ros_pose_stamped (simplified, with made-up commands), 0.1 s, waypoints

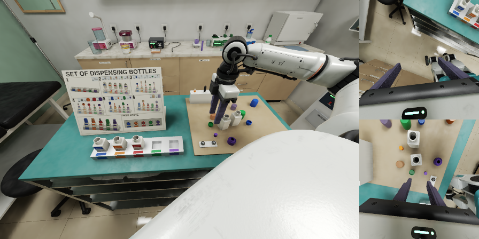R 349 -392 120, 0 0 -100, -88 48 0, 52. L 330 310 250, 0 0 -100, 0 -100 0, 128. Base. Head -36 46. Camera 135 -47 486, 56 -41 -72, -59 -81 0
right_pose: {position: {x: 0.3490, y: -0.3920, z: 0.1202}, orientation: {x: -0.511, y: 0.860, z: 0.001, w: 0.002}}
right_gripper: {position: 0.0524}
left_pose: {position: {x: 0.3302, y: 0.3101, z: 0.2501}, orientation: {x: 1.000, y: 0.001, z: 0.000, w: 0.001}}
left_gripper: {position: 0.1280}
base: {forward: 0.0000, left: 0.0000, turn_left: 0.000}
head: {pan: -0.627, tilt: 0.803}

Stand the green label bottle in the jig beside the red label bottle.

right_pose: {position: {x: 0.3296, y: -0.4683, z: 0.1174}, orientation: {x: -0.480, y: 0.877, z: -0.002, w: -0.001}}
left_pose: {position: {x: 0.3303, y: 0.3091, z: 0.2497}, orientation: {x: 1.000, y: 0.001, z: 0.000, w: 0.000}}
base: {forward: 0.0001, left: -0.0001, turn_left: 0.000}
head: {pan: -0.622, tilt: 0.801}
